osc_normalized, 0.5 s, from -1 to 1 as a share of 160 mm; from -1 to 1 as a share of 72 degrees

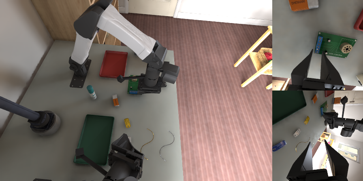R 345 -64 124, 36 78 -51, -3 55 83, 42. L 385 200 30, -2 1 -100, -2 100 1, 29. Camera 373 -159 631, 0 51 -86, 100 8 4

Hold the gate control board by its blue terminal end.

[-0.002, 0.001, -0.002, 0.000, 0.000, 0.000, -0.12, 0.033, -0.010, -0.046, -0.006, -0.015, 0.000, 0.22]
